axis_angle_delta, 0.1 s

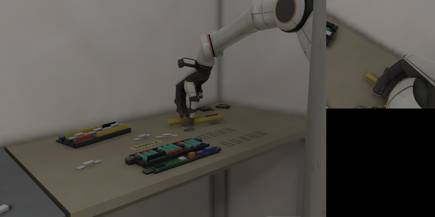R 718 348 863, -2 0 -100, 87 49 -2, 29, tips 21 41 177, 34 91 178, 9 91 178, -14 57 94, -30 55 84. Base. Camera -518 355 1149, 98 7 -21, 7 -100 -3

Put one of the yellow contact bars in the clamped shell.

position: 4.8 1.1 -0.5; rotation: 0.09 -0.45 -0.89 2.3; gripper: 2.9; thumb: 0.0 0.0 0.0; index: 0.0 0.0 0.0; middle: 0.1 0.0 0.0; ring: 0.0 0.0 0.0; little: 0.0 0.1 0.0
base: 0.0 0.0 0.0
